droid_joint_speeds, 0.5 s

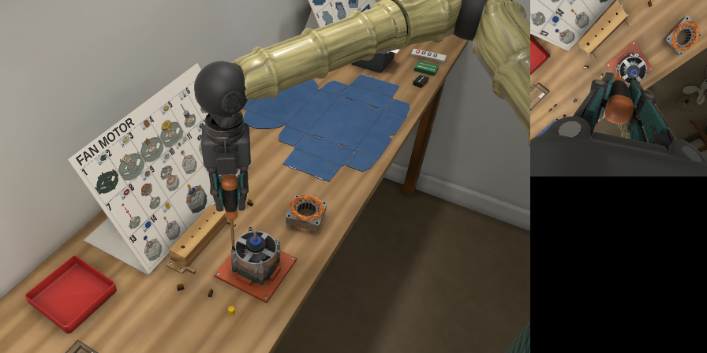R joints 105 55 74 114 -83 -84 -66, 674 -249 238, -2 0 -100, -84 -54 2, 27. Torso joints 698. Camera 277 323 921, 36 -64 -68, -87 -50 0

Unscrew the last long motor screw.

[-0.06, 0.01, 0.07, 0.01, -0.06, -0.05, -1.96, 1.00, 0.001]
